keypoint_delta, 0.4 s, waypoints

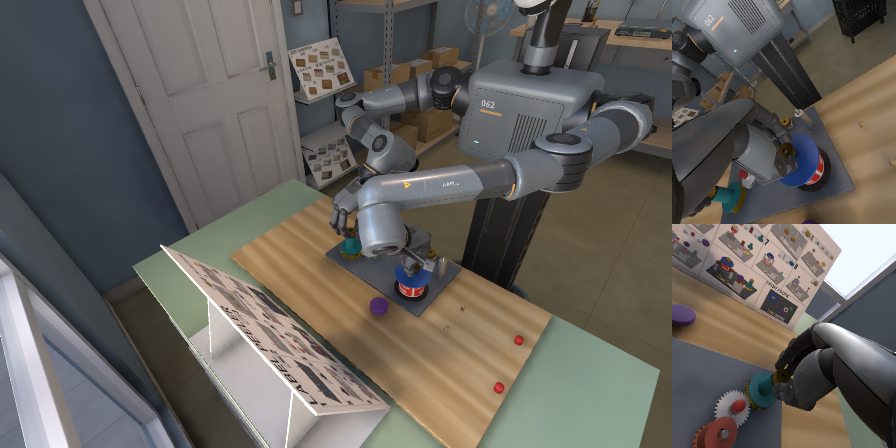R 2 559 647, -7 100 -4, -88 -8 -47, 18, tips 13 28 123, 25 62 124, 6 64 125, -13 40 60. L 137 555 512, 5 100 7, -58 8 -81, 18, tips 19 -30 123, 25 -66 125, 6 -64 124, -14 -42 57. Base. Camera 662, -4 64 77, 100 6 0

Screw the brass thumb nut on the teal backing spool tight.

R500499502504501504494500498t500496500i500502500m500503500r500500501 L502499502495499493503500501t500503499i500496500m500496499r500501501 B500500500
